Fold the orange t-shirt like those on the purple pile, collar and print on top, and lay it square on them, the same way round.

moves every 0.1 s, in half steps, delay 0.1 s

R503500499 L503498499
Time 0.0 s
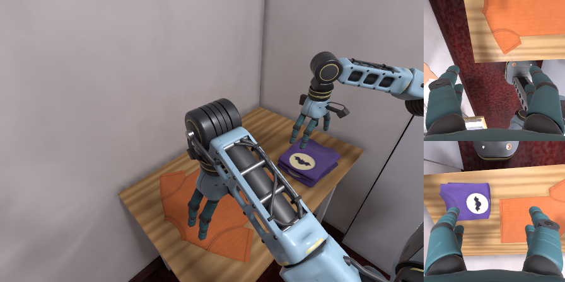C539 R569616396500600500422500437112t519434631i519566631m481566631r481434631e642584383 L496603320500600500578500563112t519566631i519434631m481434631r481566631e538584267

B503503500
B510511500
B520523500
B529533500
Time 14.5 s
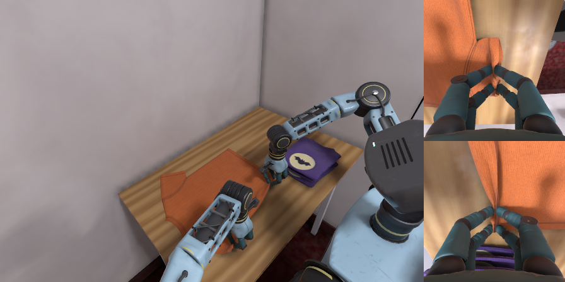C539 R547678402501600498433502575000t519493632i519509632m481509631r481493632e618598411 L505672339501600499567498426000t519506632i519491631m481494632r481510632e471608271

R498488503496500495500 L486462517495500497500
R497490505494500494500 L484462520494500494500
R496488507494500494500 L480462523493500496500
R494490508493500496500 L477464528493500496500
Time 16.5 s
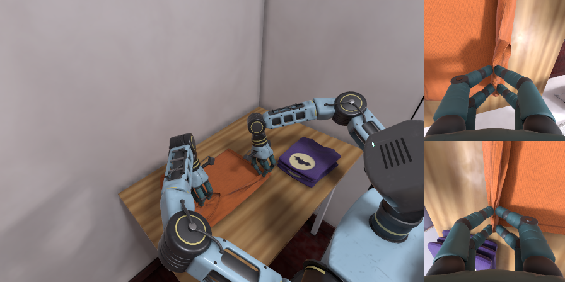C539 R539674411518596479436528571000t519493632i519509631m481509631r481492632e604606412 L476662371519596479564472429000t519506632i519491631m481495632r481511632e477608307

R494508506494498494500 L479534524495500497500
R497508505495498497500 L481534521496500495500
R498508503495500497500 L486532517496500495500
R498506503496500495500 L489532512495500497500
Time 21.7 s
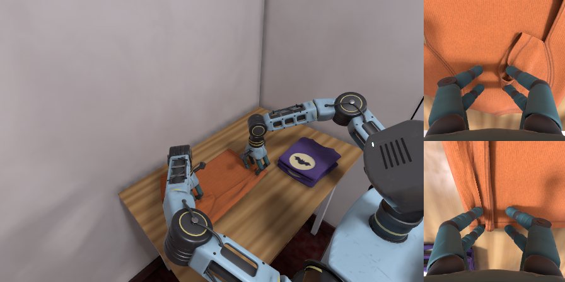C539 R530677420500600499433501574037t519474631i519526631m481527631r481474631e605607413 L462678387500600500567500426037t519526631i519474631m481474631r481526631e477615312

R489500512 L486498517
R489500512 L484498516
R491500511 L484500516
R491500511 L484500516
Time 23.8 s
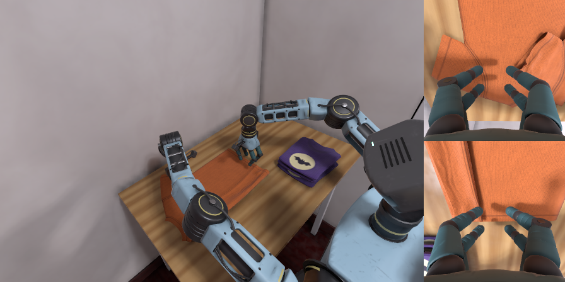C539 R524670427500600499433500574037t519474631i519526631m481527631r481474631e599606410 L454670395500600500567500426037t519526631i519474631m481474631r481526631e485616325

R503440499e498448499 L502440497e506450506
R503436499e497446498 L502434497e506446506
R501440498e496448499 L502440497e506448506
R501454498e496452499 L502454497e502454504
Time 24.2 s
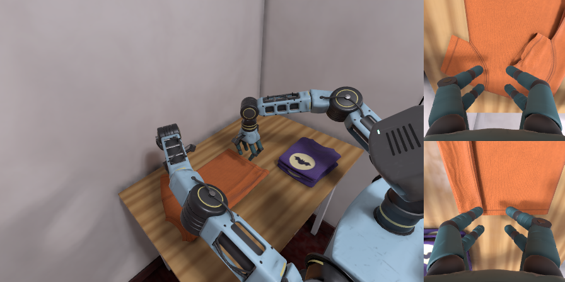C539 R524660427500600499433500574037t519474631i519526631m481527631r481474631e599596410 L454660395500600500567500426037t519526631i519474631m481474631r481526631e486607325

Re497470501
hold
hold
hold
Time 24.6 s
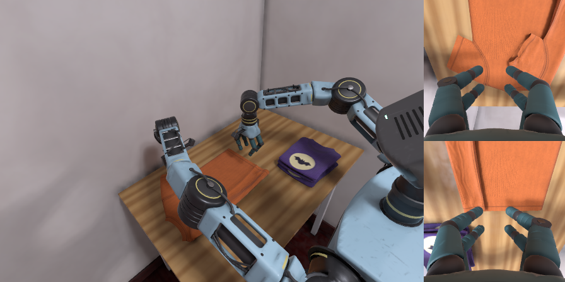C539 R524656427500600499433500574037t519474631i519526631m481527631r481474631e599592410 L454656395500600500567500426037t519526631i519474631m481474631r481526631e485603324

hold
L504496498
hold
B503500500
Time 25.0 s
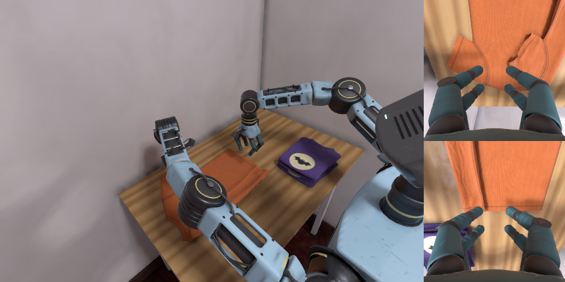C539 R524656427500600499433500574037t519474631i519526631m481527631r481474631e599592410 L454656395500600500567500426037t519526631i519474631m481474631r481526631e485603325

B512501500
B524502500
B535503500
B543503500
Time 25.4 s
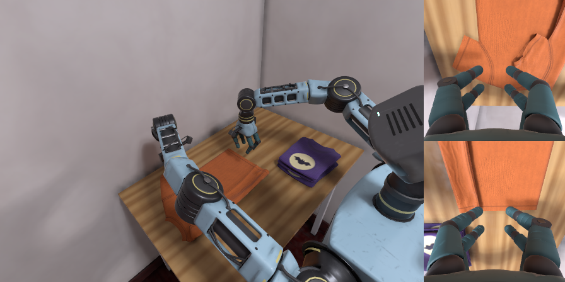C539 R518656433500600500433500574037t519474631i519526631m481527631r481474631e592593416 L449655401500600501567501426037t519526631i519474631m481474631r481526631e480603331

B546504500
B544504500
B538503500
R504494493 B529502500
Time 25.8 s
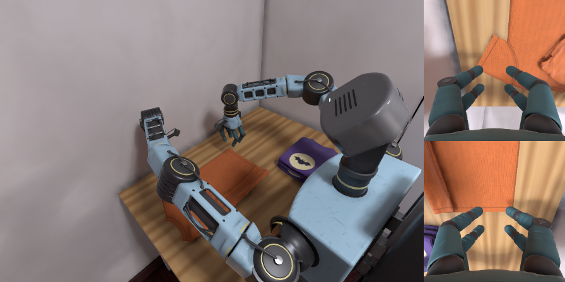C539 R505656447500600499433501574037t519474631i519526631m481527631r481474631e580592430 L436656415500600500567500426037t519526631i519474631m481474631r481526631e467603344

B517501500
hold
hold
L504496493
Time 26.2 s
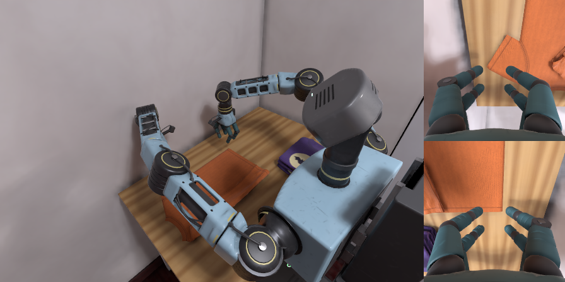C539 R503655450500600500433500574037t519474631i519526631m481527631r481474631e578592433 L433655418500600500567500426037t519526631i519474631m481474631r481526631e464602347

hold
hold
hold
hold
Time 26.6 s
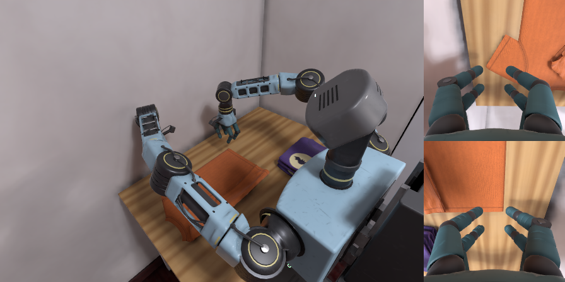C539 R502656450500600499433501574037t519474631i519526631m481527631r481474631e577592433 L433656418500600500567500426037t519526631i519474631m481474631r481526631e464603347

hold
R501504498t500499500i500501500m500501500r500499500 L503504495t500501500i500499500m500499500r500501500
R501514498 L503512495
R500524500 L505524496
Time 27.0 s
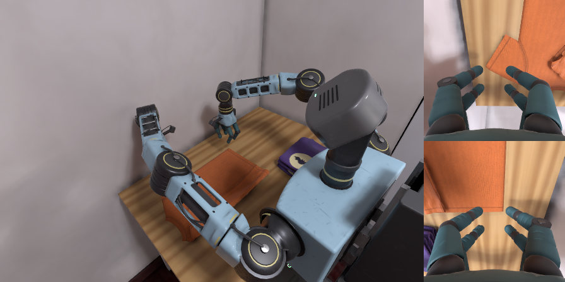C539 R502657450500600499433500574038t519473631i519527631m481527631r481473631e577593433 L433656418500600500567500426038t519527631i519473631m481473631r481527631e464603347

R500530500t500499500 L506532494m500499500
R500538500 L506538494498500499500
R500544500498500499500 L507544493
R500550500 L507548493
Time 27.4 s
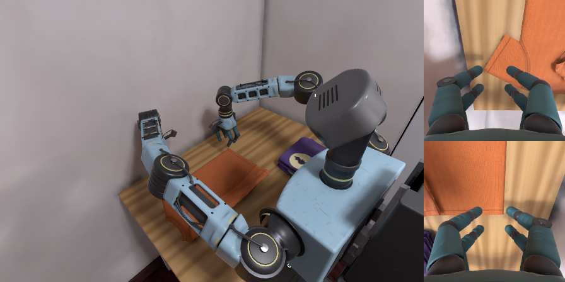C539 R502663450500600499433501574039t519472631i519527631m481527631r481473631e576596434 L434663417500600500567499426038t519527631i519473631m481473631r481527631e462605346

R501552503 L507552493
R499552502 L507552493
R499550502e486522500 L507550493498500499500
R500544500 L507546493
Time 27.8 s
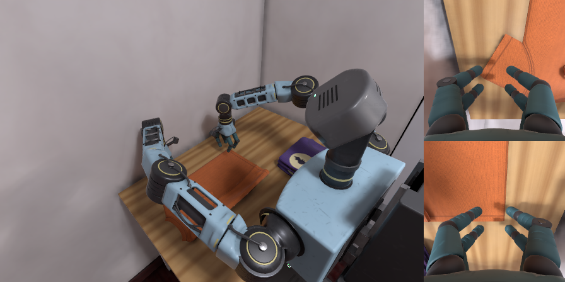C539 R502672450501600499433502574039t519472631i519527631m481527631r481473631e575600435 L435672417501600499567499426038t519527631i519473631m481473631r481527631e461608345

R500540500500500500500 L506540494
R500530500 L506530494
R500522500 L505522496
R503512499
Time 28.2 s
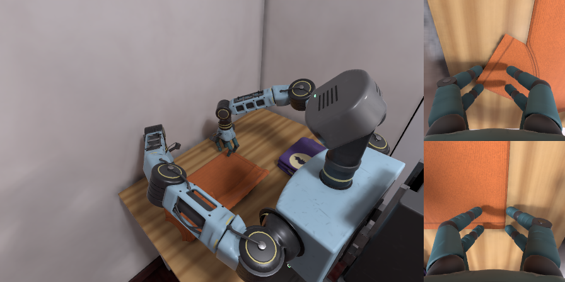C539 R501678451501600498433502574039t519472631i519527631m481527631r481473631e573602435 L435678416501600499567498426038t519527631i519473631m481473631r481527631e460611345

L502504497
hold
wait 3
R501500498 L502500497
R501504498 L502502497
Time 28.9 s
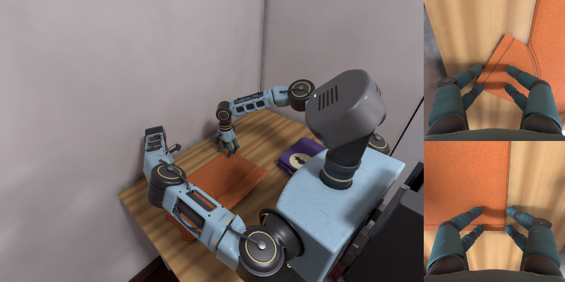C539 R502678451501600498433502574039t519472631i519527631m481527631r481473631e573603435 L435678416501600499567498426038t519527631i519473631m481473631r481527631e460611345

R501506498 L502504497
R501506498 L501504498
R501504498
R501504498 L503502499
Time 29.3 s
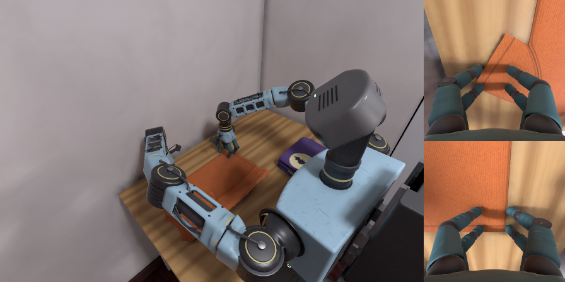C539 R502680451501600498433502574039t519472631i519527631m481527631r481473631e573603435 L435679416501600499567498426038t519527631i519473631m481473631r481527631e460612345

R501506498
L502502497
L502504497
Rr500499501
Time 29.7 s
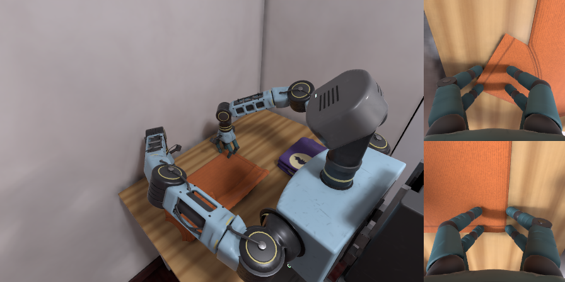C539 R502680451501600498433502574039t519473631i519527631m481527631r481473631e573604435 L436679416501600499567499426038t519527631i519473631m481472631r481527631e460612345

L501504498
hold
R501504498
hold
Rt500500501r500498501
hold
Lm500500501
Lt500500501
Rt500499500 Lr500501501
hold
Rr500497500 Lt500501500
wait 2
Lr500500499
Rt500505500i500495500m500495500r500504500 L502504497t500494500i500505500m500505500r500494500
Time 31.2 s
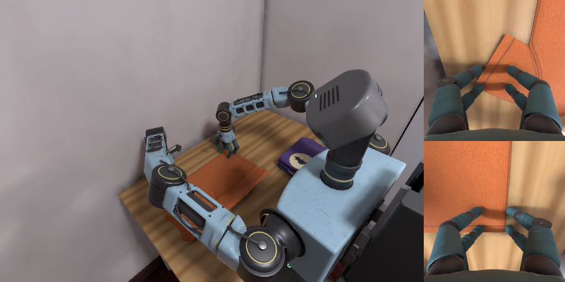C539 R502680451501600498433502574038t519473631i519527631m481527631r481472631e573604435 L436679416501600499567499426039t519528631i519473631m481473631r481528631e460612345

R505504496499500497500 L504504493
R506504494t500505500m500495500r500504500 L506504492t500494500m500505500r500495500
R506504494t500505500i500495500m500495500r500505500 L508506491t500494500i500505500m500505500r500494500
R507504493t500505500i500495500m500495500 L508504491t500494500i500505500m500505500r500494500
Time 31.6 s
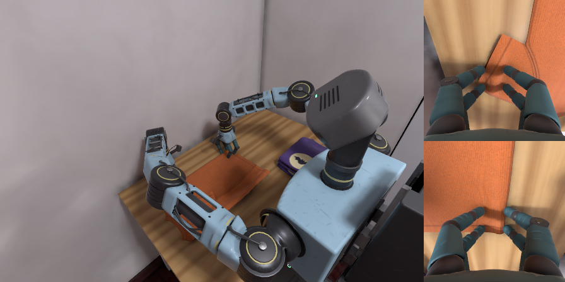C539 R502680450502600498433503574029t519478631i519522631m481522631r481476631e573604435 L436679415501600499567499426027t519521631i519478631m481477631r481522631e459611344

R507504493t500505500m500495500r500504500 L508504491t500494500i500505500m500505500r500494500
R508504491t500505500i500495500m500495500r500504500 L508504491t500494500i500505500m500505500r500494500
R507506493t500505500i500495500m500495500r500504500 L508504491t500494500i500505500m500505500r500494500
R507506493t500505500m500495500r500504500 L508504491t500494500i500505500m500505500r500494500
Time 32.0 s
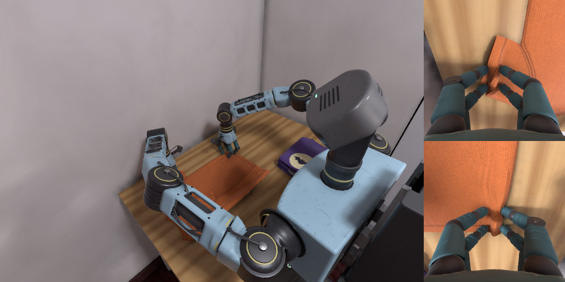C539 R503680449502600498433503574017t519484631i519517631m481517631r481482630e574603435 L437679414501600499567499426014t519514631i519484631m481482631r481515631e458611342

R508504491t500504500i500495500m500495500r500503500 L507504493t500494500i500505500m500505500r500495500
R507504493t500504500i500495500m500495500r500503501 L506504492t500494500i500505500m500504500r500495500
R507504493t500504500m500495500r500503501 L506504492t500494500i500505500m500504500r500495500
R506506494t500504501i500495500m500495500r500503501 L504504493t500494499i500505500m500504500r500495500
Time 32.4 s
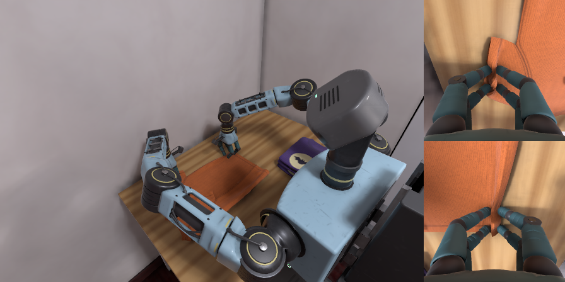C539 R504680448502600498433503574007t519489631i519512631m481511631r481487631e575602436 L438679413501600499567498426003t519507632i519489631m481487631r481509631e457610340

R505506496t500504501i500495500m500495500r500504501 L503504495t500494499i500505500m500504500r500495500
R504506498t500504501i500495500m500495500r500504501 Lt500499499i500507499m500505500r500495500
R503506499t500501500i500494500m500494500r500504500 Li500503499m500505500r500494500
Ri500493499m500493499r500506500 Lm500506499r500494499
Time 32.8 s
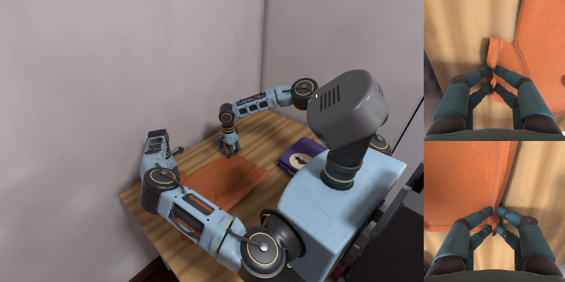C539 R505679447502600498433503574002t519492632i519510633m481509633r481490632e576602436 L439679412501600499567498426002t519507632i519489632m481488632r481506632e457610340

Rt500499500i500492499m500492499 Lt500489495i500517492m500515493r500485492
R503506499i500491498m500496498r500502499 Lt500478487i500534479m500531480r500469478
Rt500506498i500491496m500490496r500509497 Lt500469478i500545463m500543464r500458461
Rt500519491i500474484m500472483r500527485 Lt500468477i500545461m500544463r500457460
Rt500529482i500460468m500458468r500541470
Rt500533477i500455459m500454458r500545461
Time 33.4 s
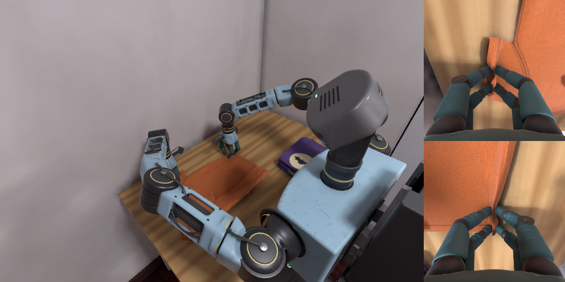C539 R505679447502600498433503574000t519491631i519507632m481508633r481491632e576602436 L439679412501600499567498426000t519506631i519490632m481489631r481505632e457610340

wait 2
L501500498
R501504498502500501500 L501496498
R501502498 L501488498502500501500
R503498499502500504500 L503482499503500502500
R503496499502500504500 L505474496
R504494498504500505500 L506472494503500502500
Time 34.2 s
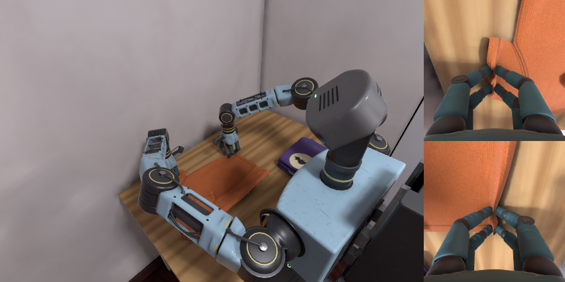C539 R505679447501600499433502574000t519491631i519507632m481508633r481491632e577601436 L439677412500600500567500426000t519506631i519490632m481489631r481505632e456608338

R505492496 L508468491505502503500
R503490495505500503500 L509466489
R504490493505500503500 L512464486505500503500
R504488493506500506500 L513462485504500505500
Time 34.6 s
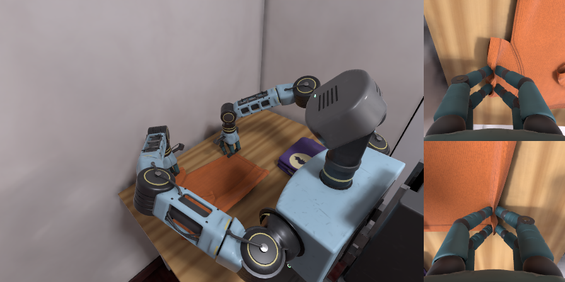C539 R505678447499600501433499574000t519491631i519507632m481508633r481491632e578599436 L440672411499600502567502425000t519506631i519490632m481489631r481505632e455604335

R506488494506500506500 L518462481506500506500
R507488493506500506500 L521462476506500506500e492468468
R510488492506500506500 L526462472507500504500
R509488489506500506500 L527464467505500503500
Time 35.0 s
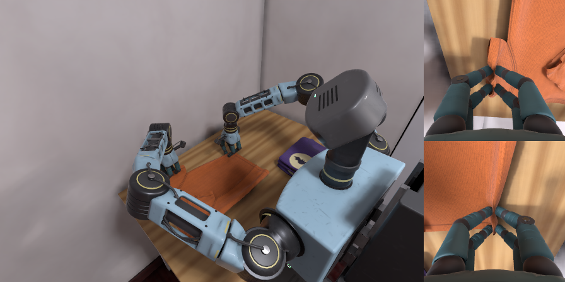C539 R506676446496600504433494574000t519491631i519507633m481508633r481491632e581597437 L443666408495600505567507426000t519506631i519490632m481489631r481505632e453599328

R509488489507500504500 L532466464505500503500
R511490488507500504500 L536468461507500504500
R513490487507500504500 L539470456506500506500
R514492486507500507500 L541474453506500506500
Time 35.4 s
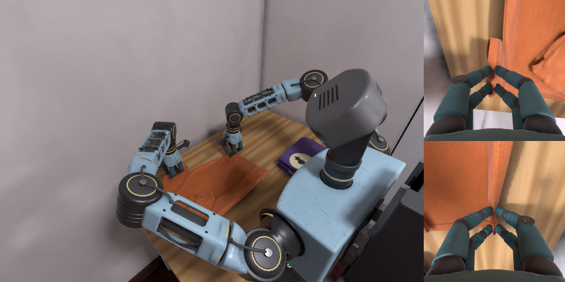C539 R507674444493599508433489574000t519491631i519507633m481508633r481491632e584594437 L448660402492599509566512426000t519506631i519490632m481489631r481505632e451595320

R514494486507500507500 L542480451506500506500e496482452
R514494486507500507500 L543486450507500504500e496484452
R513496485506500506500 L546492449507500504500
R513496485507500507500 L546496449507500504500
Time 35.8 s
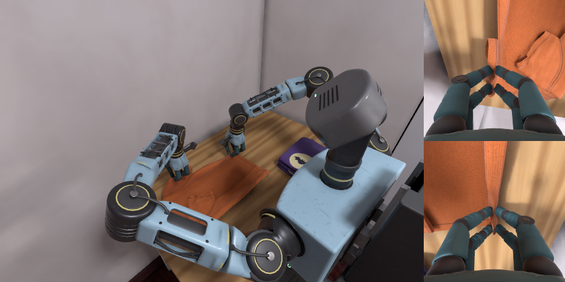C539 R509673442489599512434483573000t519491631i519507633m481508633r481491632e588592437 L455657394488598513566518427000t519506631i519490632m481489631r481505632e450592310

R513500485507500507500e517500504 L546502449506500506500
R514502486507500507500e516506506 L543508450506500506500
R513502487506500506500e517506507 L542514451506500506500
R512502489506500506500e512502503 L540518455507500504500
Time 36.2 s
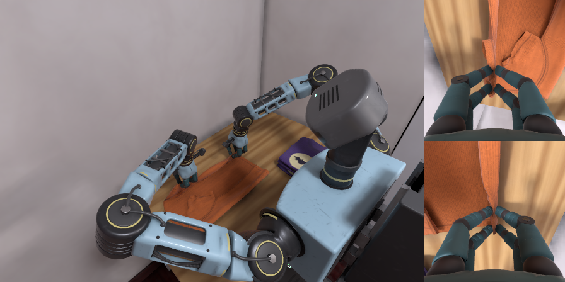C539 R511673440485598516435478573000t519492631i519507633m481508633r481491632e591592437 L462658386485597517565523428000t519506631i519490632m481489631r481505632e450592303

R511504488508500506500 L537522460505500503500
R511506488508500506500 L535526463505500503500
R509506489507500504500 L530528467504500505500
R510506492506500506500 L527530470506500506500
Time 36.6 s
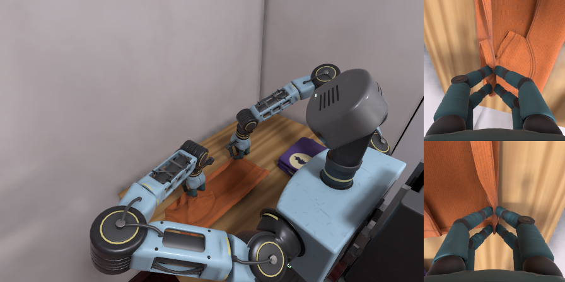C539 R513674438482596520436473571000t519492631i519507633m481508633r481491632e593591437 L468662379482596521564528429000t519506631i519490632m481489631r481505632e449594298

R509506494506500506500 L524530475506500506500
R507508493506500506500e507508504 L520532477
R506506494507500504500e507514507 L517530482505500503500
R504508493505500503500e506518509 L513530485505500503500
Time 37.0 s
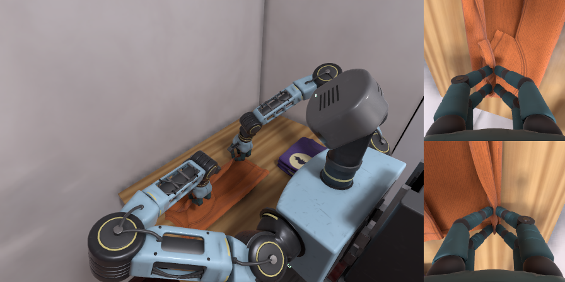C539 R514675437478595523437468570000t519492631i519507633m481508633r481491632e594591438 L472667375479595524563532429000t519506631i519490632m481489631r481505632e449596297

R504506498505500503500e504516508 L509528489
R504506498504500505500e502510504 L508526491505502503500e493522503
R502504497 L507524493e493522503
R502506497502500504500 L506522494502500504500e492520504
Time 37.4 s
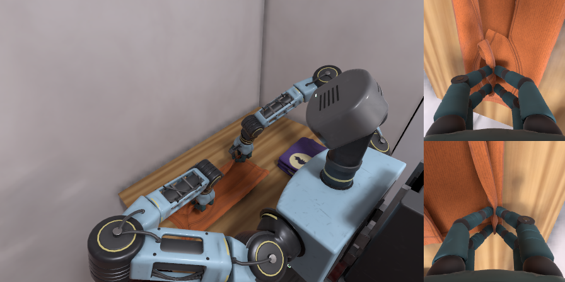C539 R514677437476594526437465570000t519492631i519507633m481508633r481491631e595593439 L473672374477594526562535430000t519506631i519490632m481489631r481505632e448599297

R501504498503500502500 L502518497502500504500e495512504
R503504499503500502500 L503514499e497504505
R503502499 L503510499
L503504499502500501500
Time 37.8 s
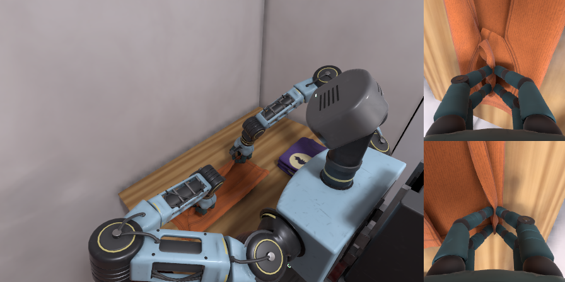C539 R514677437475593527438463569000t519492631i519508633m481508633r481491631e595593439 L474675373476593527562537430000t519506631i519490632m481489632r481505632e447600298

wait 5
L500500500
hold
hold
hold
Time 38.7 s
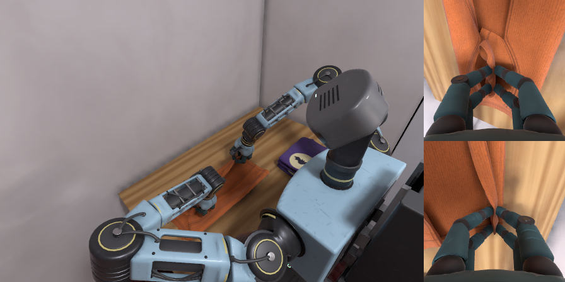C539 R514677437475593527438463569000t519492631i519508633m481508633r481491631e595593439 L473676373475593528562537431000t519506631i519490632m481489632r481505632e447600298

hold
R504500498497500498500 L502498497497500498500r500458461
R505498496493500493500t500524484i500463469m500461469r500536472 L505498496493500493500t500476484i500537471m500537473r500466471
R506498494489500491500t500505495i500487490m500486490r500513491 L506498494489500491500t500497495i500514490m500514491r500490491
R507498493488500489500t500486500i500513498m500512498r500488499 L507500493488500489500t500516500i500489499m500490499r500516499
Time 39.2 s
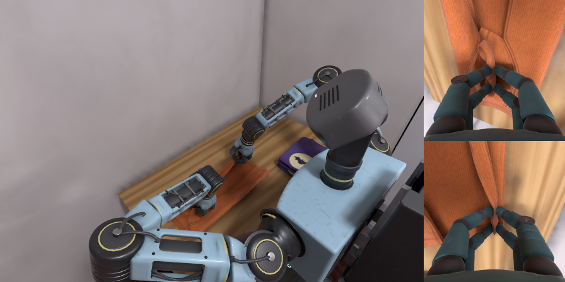C539 R515677436478594524437467570000t519491630i519508632m481508632r481491631e595594439 L474675373478594525563533430000t519507630i519490631m481489631r481506631e447600298

R507498493488500489500t500482501i500519500m500518499r500482500 L507500493488500489500t500520501i500483500m500484500r500521500
R508498491488500489500t500481502i500522501m500521500r500480501 L507498493488500489500t500521502i500479501m500481501r500523501
R507498493486500488500t500491501i500513501m500512500r500488501 L507498493486500488500t500509501i500488501m500489501r500513501
R506498492486500488500t500498500i500504500m500504500r500496500 L507498493486500488500t500502500i500496500m500497500r500504500
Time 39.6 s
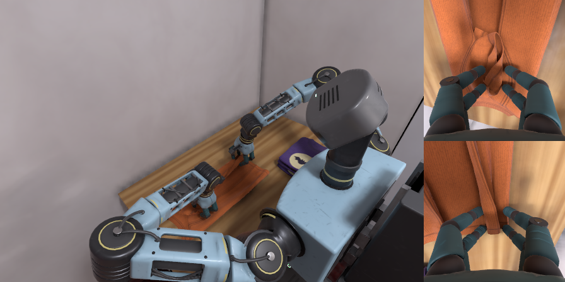C539 R516677435484597517435476572038t519473631i519526631m481527631r481474631e594595439 L475675372484597518565523427038t519528631i519473631m481473631r481527631e447600298

R507498493487500487500t500501500 L508500491486500488500t500498500
R508498491487500487500r500501500 L508498491486500488500i500501500m500501500r500499500
R508498491486500488500 L508498491486500488500
R507498493488500489500 L507498493486498488500
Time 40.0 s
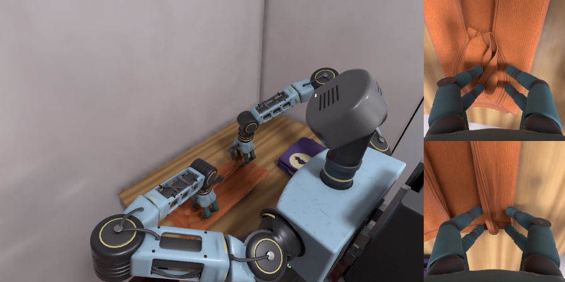C539 R517677433492599509433487574037t519473631i519527631m481527631r481473631e593596439 L476675370491599510566513426036t519526631i519473631m481474631r481527631e447600300

R506498494488500489500 L507500493488498489500
R507498493489500491500 L506500494489500491500
L506500494493500493500
hold
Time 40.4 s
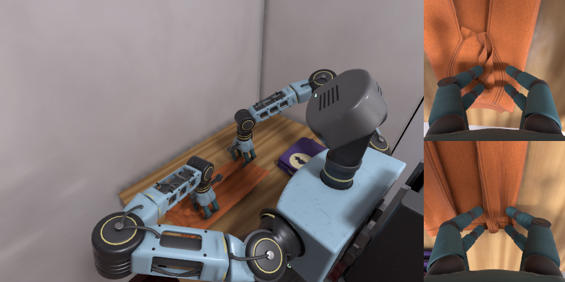C539 R518677432497600503433496574037t519474631i519527631m481526631r481474631e592597440 L477676369497600503567504426036t519526631i519474631m481474631r481526631e447600301

R501498498498500499500
hold
Ri500499500
hold
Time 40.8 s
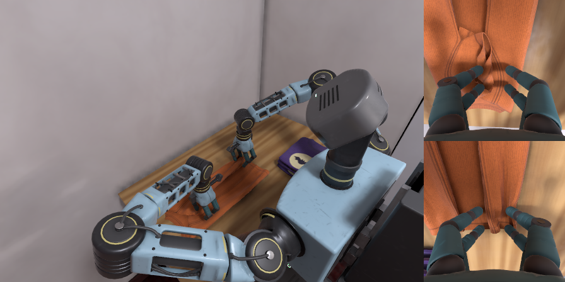C539 R518677432498600502433497574036t519474631i519526631m481526631r481474631e592597440 L478676369498600503567503426036t519526631i519474631m481474631r481526631e447600301

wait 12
R504500498498500496500 L502498497497500498500
R504498498493500493500 L505500496493500493500
R505498496488500489500e482504498 L506500494488500489500
R506498494486502488500 L506500494486500488500
R506500494485502487500 L507500493485502487500
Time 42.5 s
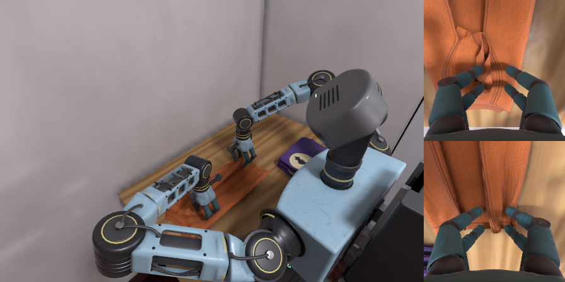C539 R519677432502600498433503574036t519474631i519526631m481526631r481474631e590598439 L478676368502600498567497426036t519526631i519474631m481474631r481526631e447601302

R506498494485500487500 L508500491486500488500
R507498493489500491500 L511500488489500491500
R508498491494500494500 L512500486e502496504
R509500489 L513500485
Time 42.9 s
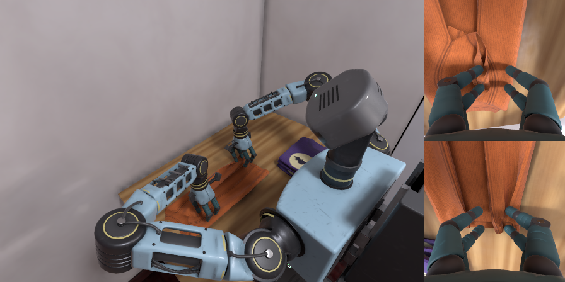C539 R519676431508599490434513574036t519474631i519526631m481526631r481474631e588599439 L479676367509599491566487426036t519526631i519474631m481474631r481526631e447601303

R511500488 L516500484
R511500488 L516498484
R512500489 L517498482
R513498487 L518498481
